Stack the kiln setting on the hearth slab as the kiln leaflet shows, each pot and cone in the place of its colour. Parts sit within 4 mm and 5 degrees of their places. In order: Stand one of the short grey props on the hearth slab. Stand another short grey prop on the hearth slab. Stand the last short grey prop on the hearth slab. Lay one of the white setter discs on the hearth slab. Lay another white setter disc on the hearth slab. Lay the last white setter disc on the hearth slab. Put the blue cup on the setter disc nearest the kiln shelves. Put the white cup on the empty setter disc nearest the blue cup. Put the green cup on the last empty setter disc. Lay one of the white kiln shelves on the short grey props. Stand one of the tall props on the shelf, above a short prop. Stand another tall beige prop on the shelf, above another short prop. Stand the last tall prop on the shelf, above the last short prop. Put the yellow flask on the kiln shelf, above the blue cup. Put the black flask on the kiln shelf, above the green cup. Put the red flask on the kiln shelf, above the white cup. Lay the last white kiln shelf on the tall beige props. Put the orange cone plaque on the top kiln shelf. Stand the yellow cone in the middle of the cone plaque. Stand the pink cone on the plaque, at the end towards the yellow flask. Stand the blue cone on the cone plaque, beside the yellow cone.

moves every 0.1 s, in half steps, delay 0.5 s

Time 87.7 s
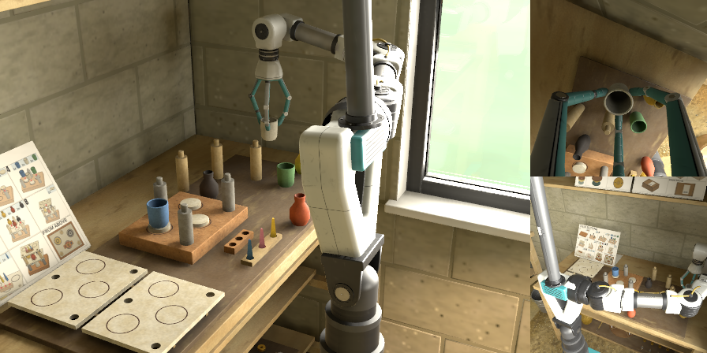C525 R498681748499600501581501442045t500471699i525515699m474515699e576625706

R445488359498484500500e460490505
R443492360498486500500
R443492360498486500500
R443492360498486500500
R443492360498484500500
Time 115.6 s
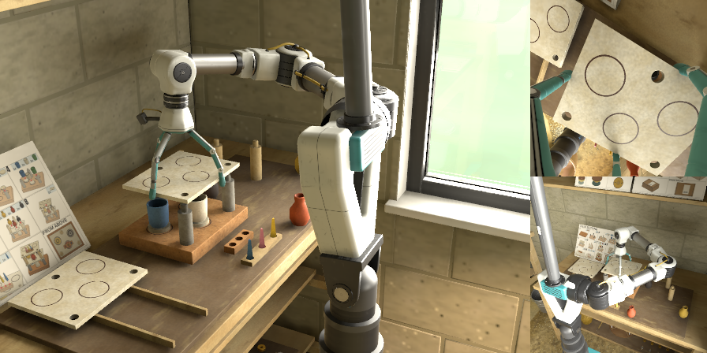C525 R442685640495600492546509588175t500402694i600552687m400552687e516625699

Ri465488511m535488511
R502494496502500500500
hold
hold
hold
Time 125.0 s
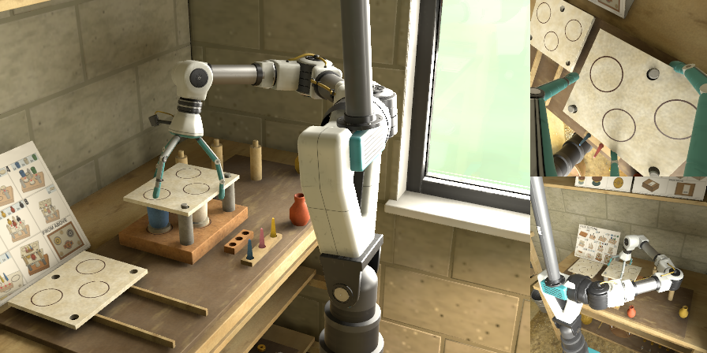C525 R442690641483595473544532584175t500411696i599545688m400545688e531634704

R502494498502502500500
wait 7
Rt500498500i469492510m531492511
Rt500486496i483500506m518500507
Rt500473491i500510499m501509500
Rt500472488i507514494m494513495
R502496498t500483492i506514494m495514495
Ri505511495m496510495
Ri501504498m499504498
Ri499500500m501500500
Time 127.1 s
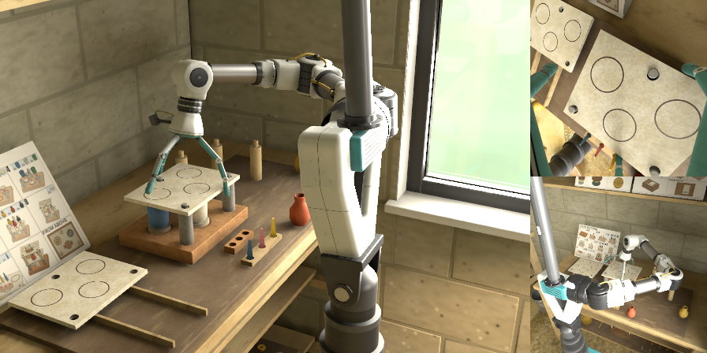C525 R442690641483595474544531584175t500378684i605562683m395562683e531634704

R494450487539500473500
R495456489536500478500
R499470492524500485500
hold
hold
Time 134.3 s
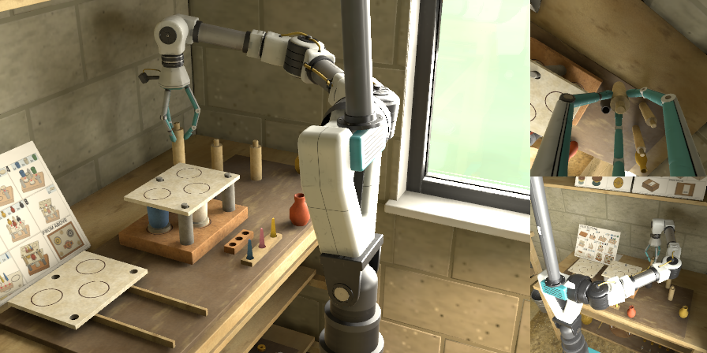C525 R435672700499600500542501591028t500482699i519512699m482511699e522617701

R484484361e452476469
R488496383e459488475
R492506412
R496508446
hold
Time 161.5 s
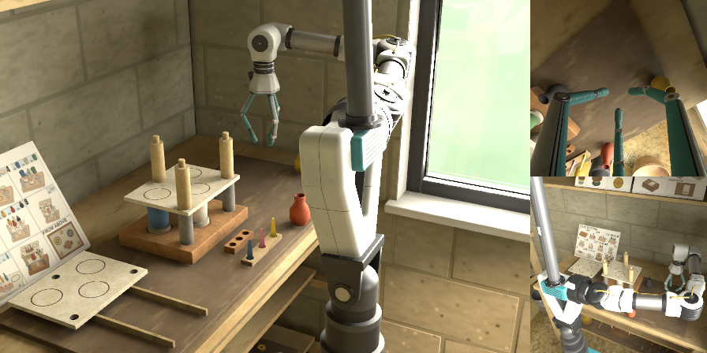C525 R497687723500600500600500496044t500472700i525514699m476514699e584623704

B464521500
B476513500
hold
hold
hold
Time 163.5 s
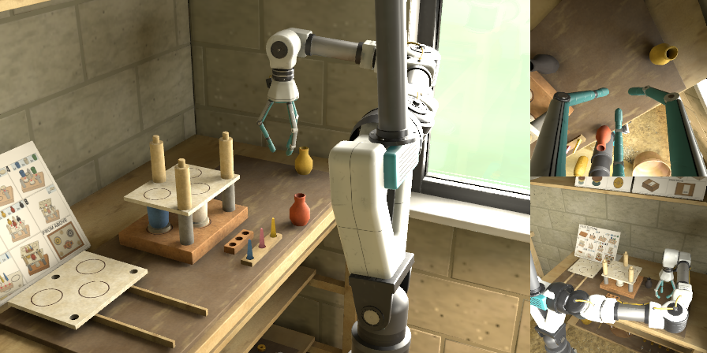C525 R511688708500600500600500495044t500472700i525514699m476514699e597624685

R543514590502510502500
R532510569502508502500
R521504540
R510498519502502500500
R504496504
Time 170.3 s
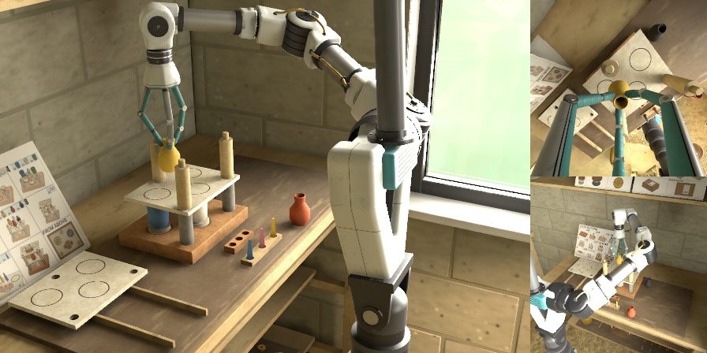C525 R435661640501600500599499483021t500487699i516510699m485510699e518599667

hold
hold
hold
R496508498499500494500
R492518499499500490500
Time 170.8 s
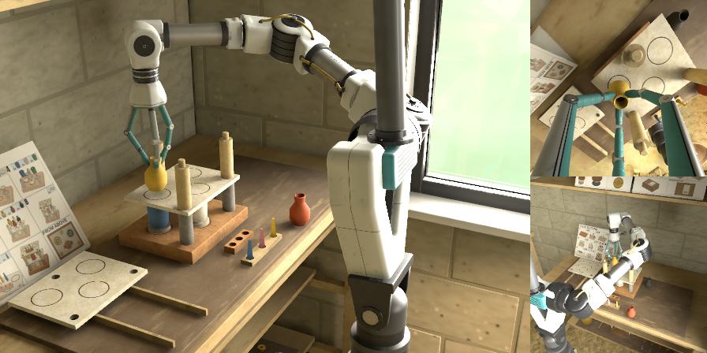C525 R430666635500600500599500483021t500487699i516510699m485510699e514599665

R492524499499500488500t500508498i484493494
R494522499
R498514498
hold
hold
hold
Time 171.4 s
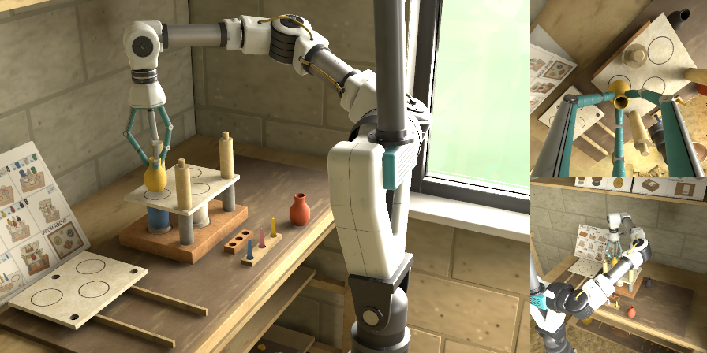C525 R430668635503600500599497483021t500487699i516510699m485510699e512601663

hold
Rt500506498i488494496m512495496
Rt500502500i496498499m504498499
Rt500499500i501500500m499500500
Rt500499500i501501500m499501500
Rt500498500i501501500m499501500
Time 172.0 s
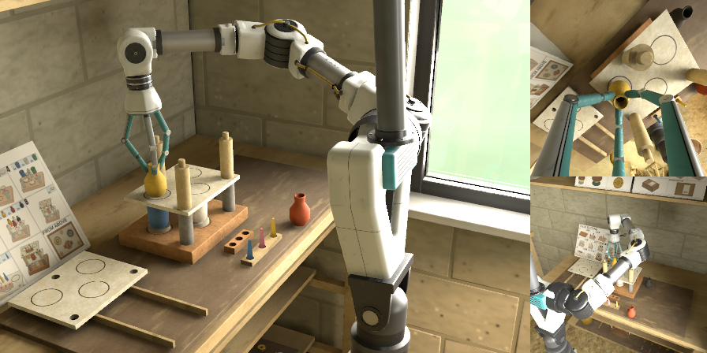C525 R429670635506600499598494483022t500486700i517511699m484510699e510602662

Rt500497500i502501500m498501500
Rt500493500i504502500m495502500
Rt500489500i507503500m493504500
Ri505502500m495503500
Ri502500500m498501500
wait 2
R504476498t500499500
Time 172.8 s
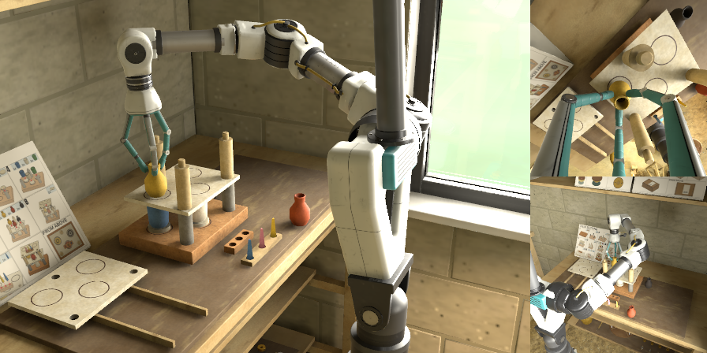C525 R429671635506600499598494483033t500480700i521513700m479512700e510602662

R510456503
R539442522
R571444542i501500500
R600456563500500502500
R612470579
R606492594500500502500
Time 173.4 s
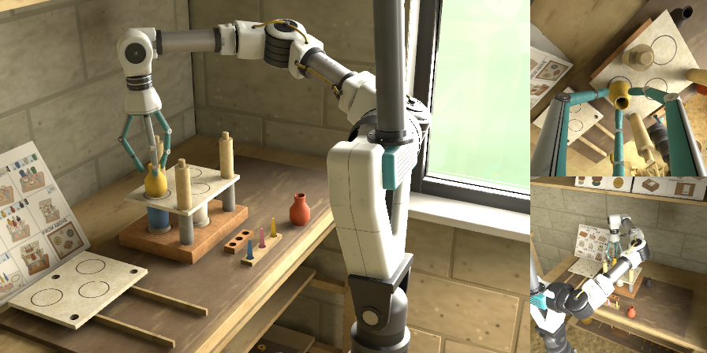C525 R429669635506600499598494483043t500472700i524514700m476514700e511601662

R589512608500500502500
R566534617e590528548
R547550623500500502500
R529560626
R517566625502500502500
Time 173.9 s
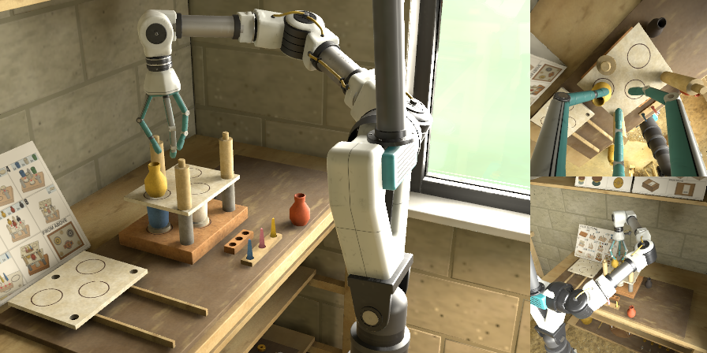C525 R444661645504600500598496483044t500472700i525514700m476514700e529599673

R509572626502500502500
R504576622502500504500
R503584612
R503592594
R503588564
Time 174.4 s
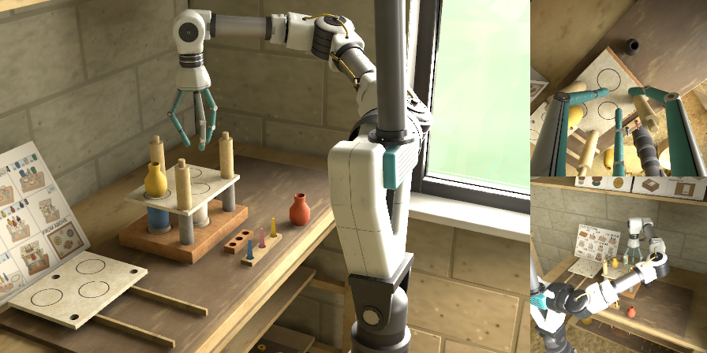C525 R456669669503600499599497483044t500472700i525514700m476514700e543605681

R502574534502500502500
R501546512
hold
R502506498
hold
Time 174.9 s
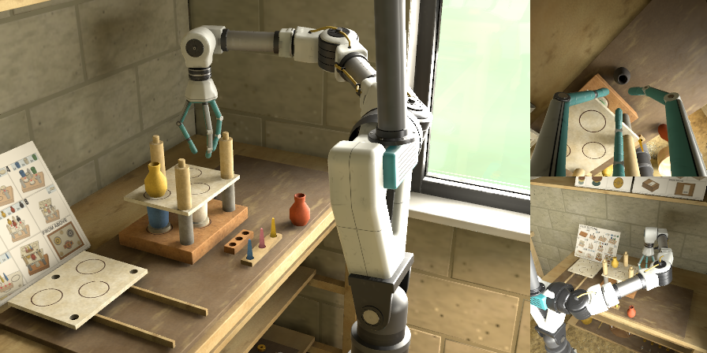C525 R456685692501600499599499483044t500472700i525514700m476514700e544614684

hold
hold
hold
R502510496500500502500
R503524494
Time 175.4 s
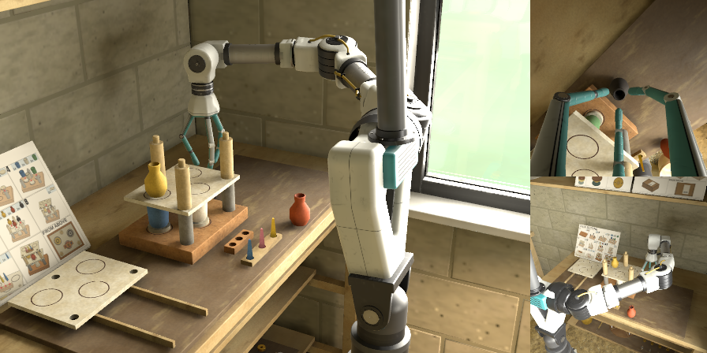C525 R456693695501600500599499483044t500472700i525514700m476514700e545617684

R505536493
R504540496
R504534496
R502528496t500503500i497499500m502498500e498508500
R502518496t500505500i495498500m504497500
Rt500505500m504497500
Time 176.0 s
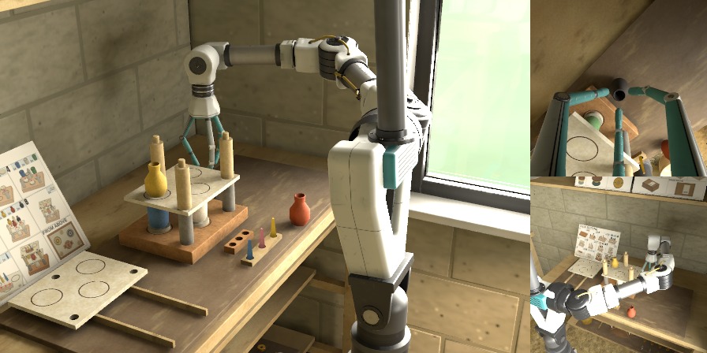C525 R456696695500600500599500483044t500472700i525514700m476514700e546618685

Rt500505500i495498500m505498500
Rt500505500i496497500m505498500
Rt500505500i496497500m504498500
Rt500505500i496497500m504497500
Rt500501500i499500500m504497500
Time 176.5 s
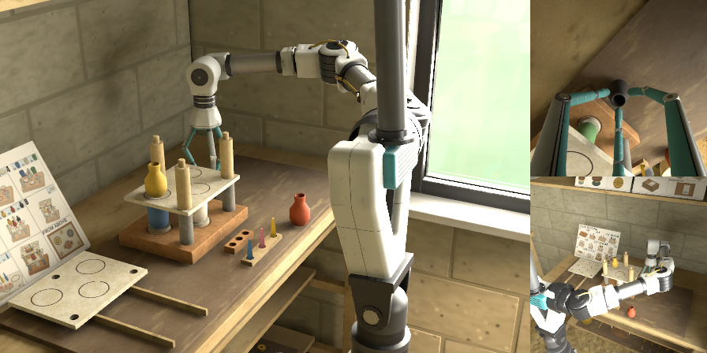C525 R457702695500600500599500483036t500476700i521512700m479512700e545619685

Rt500502499i498499499m502499499
R502498498t500507497i492496497m507496497
Rt500510497i489493496m509494496
R502486498t500508498m510494497
R502466496
R499434494
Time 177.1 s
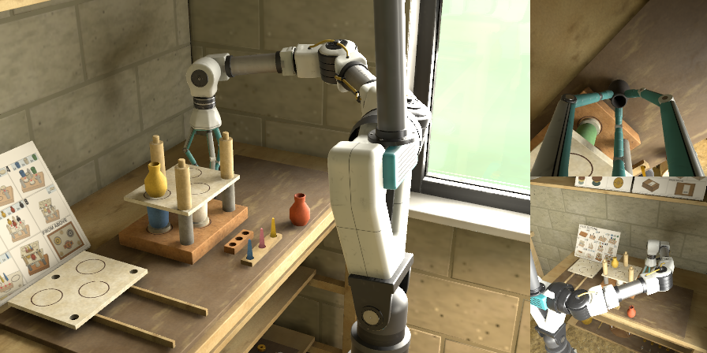C525 R456702695500600500599500483025t500481700i517510700m485509700e545619685

R499402492i490494497
R496378486
R496366480t500509497i489494496m510493496
R492362467t500510497i488493496m512492495
R486364453t500511497i486492495m513491495
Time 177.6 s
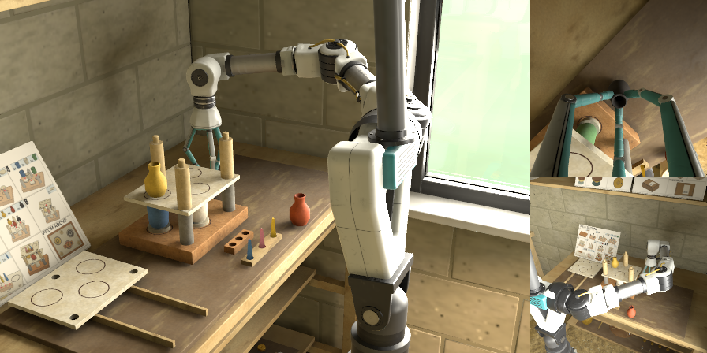C525 R457700695500600500599500483022t500483699i516509699m485509699e546618685

R480378432m514491495e473448479
R471400409e467450476
R465432389
R462464380
R465496391
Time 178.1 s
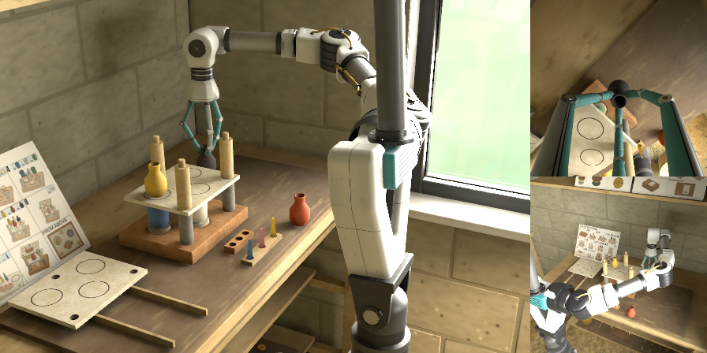C525 R455677692499600500599501483022t500483699i515509699m485509699e545609683

R474520418
R486530451
R495522476
hold
hold
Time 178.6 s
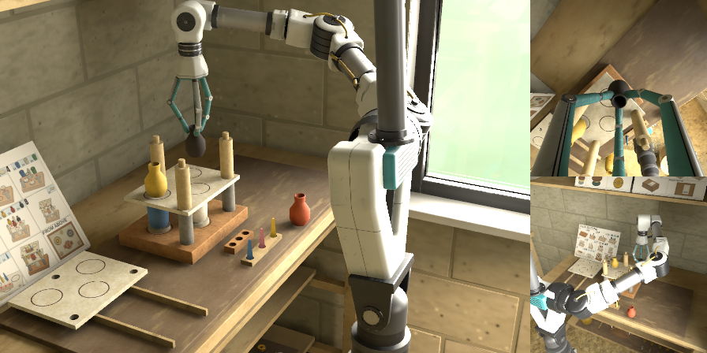C525 R449662674499600500599501483022t500483699i515509699m485509699e537601678

hold
hold
hold
hold
R502508498498500500500
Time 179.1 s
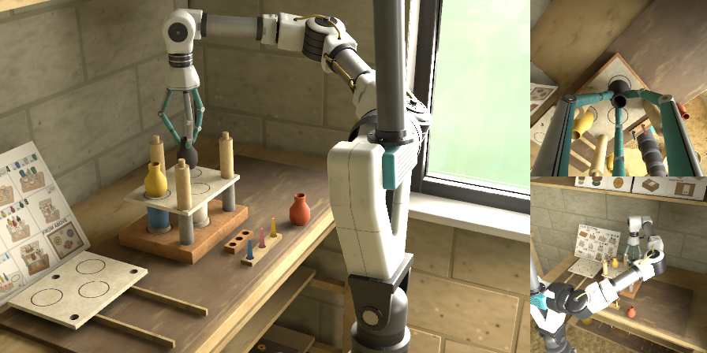C525 R447666666500600500599500483022t500483699i515509699m485509699e535603678

R500516498
R500522498498500498500
R500520498
R500514498
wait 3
Rt500508498i490493497m510493496
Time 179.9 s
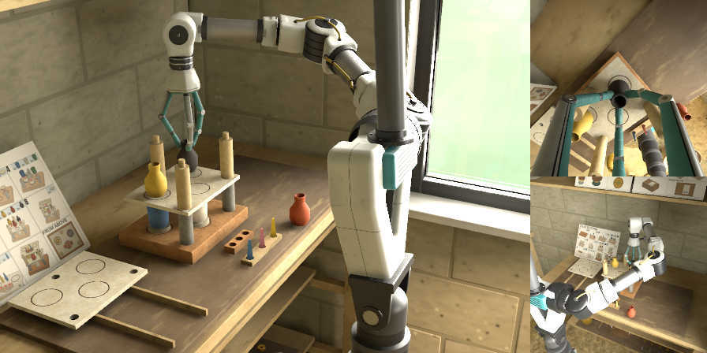C525 R447669666500600499599500483022t500483699i515509699m485509699e535604678

Rt500503499i497498499m503498499
Rt500499500i501500500m499500500
Rt500499500i501501500m499501500
Rt500498500i502501500m499501500
Rt500498500i502501500m498501500
Rt500494500i505503500m495502500
Rt500493500i506503500m494503500
Rt500494500
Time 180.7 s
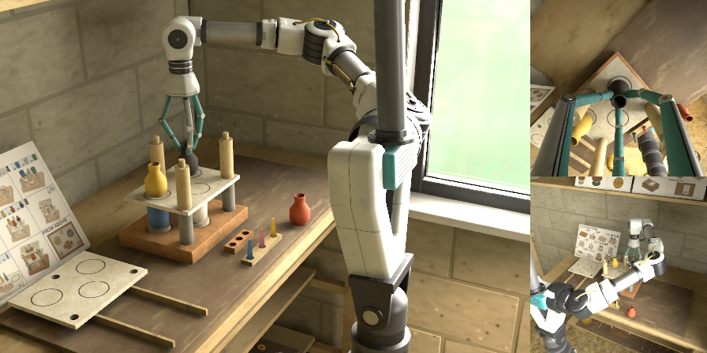C525 R447670666500600499599499483026t500481699i517510700m483510700e535605678

hold
hold
Rm499500500
hold
hold
R502474496t500499500i501501500m499501500
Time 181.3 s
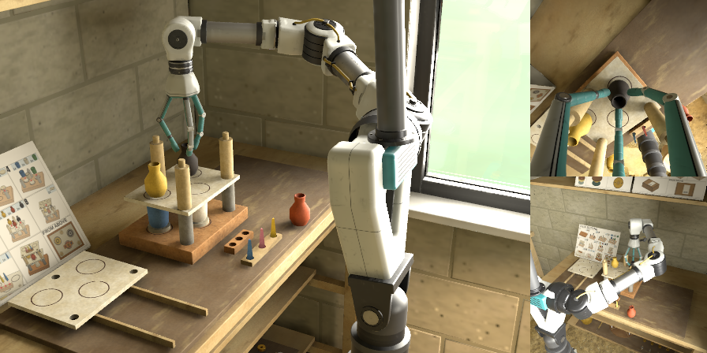C525 R447670666500600499599499483041t500473699i523513700m477513700e535605678

R504450496
R505414495500504500500
R513390494500510500500
R529380493500522500500e517452490
R547382490500534500500e536452496
R577412489500544500500e561464509
R601444484500548500500
R615488483500550500500
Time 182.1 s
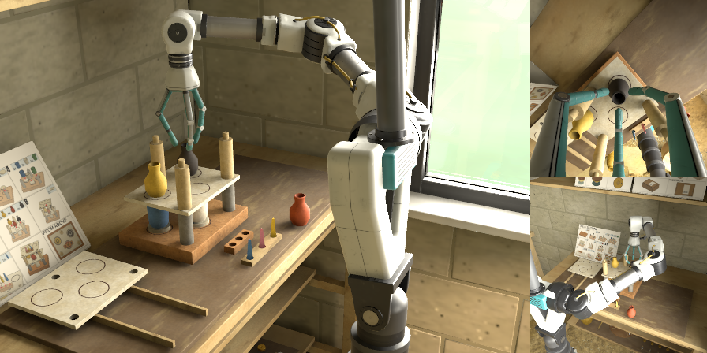C525 R447663666500600499598499482044t500472699i524514700m476514700e535601677

R621520482500550498500
R617546482500550498500
R613560483500550498500
R609568483500550498500
R609572481500550498500
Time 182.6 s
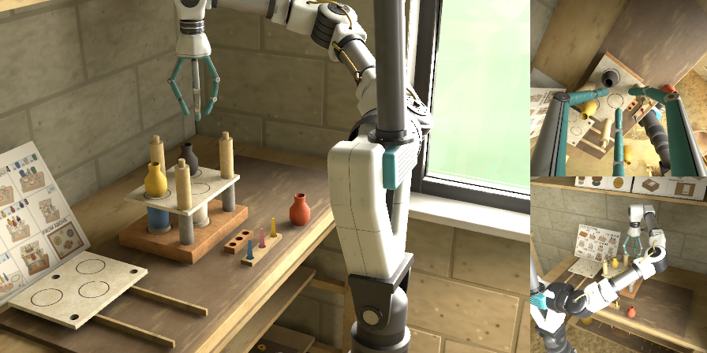C525 R459645664499600499591500458044t500472699i524514700m475514700e547595679

R607576481500550498500e602554514
R605578482500550498500e604556510
R603578484498550498500e603560504
R601580482498550498500e603564500
R599584484498550498500
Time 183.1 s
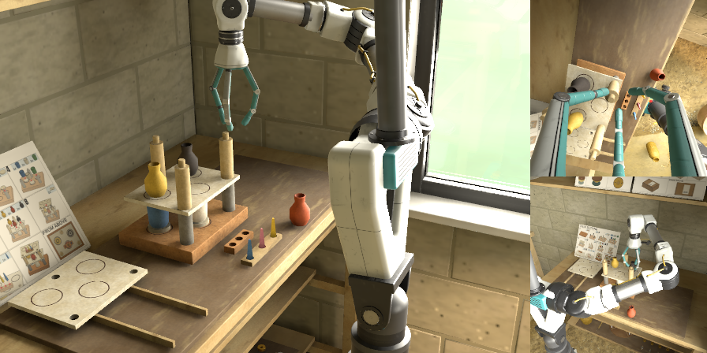C525 R482654662499600500571501430044t500472699i524514700m475514700e568603685

R595588483500550498500
R587592486500550498500
R577594485500548500500
R557586489500538500500
R539572491500526500500
